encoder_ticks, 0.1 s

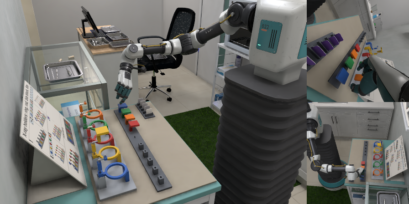R joints 8 56 82 96 -66 -106, 465 -477 95, 52 -7 -85, 17 99 2, 29, tips 15 17 124, 15 77 126, 6 43 74, -10 40 66, -21 39 60. Torso joints 448. Base. Camera 916 563 686, -46 -75 -48, -85 53 -1
2135,2686,2976,3140,1301,842,29,15,17,124,15,77,126,6,43,74,-10,40,66,-21,39,60,448,0,0,2048

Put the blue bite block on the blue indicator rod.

2128,2690,2956,3156,1302,816,29,15,17,124,15,78,126,6,44,74,-10,40,65,-21,39,59,448,0,0,2048
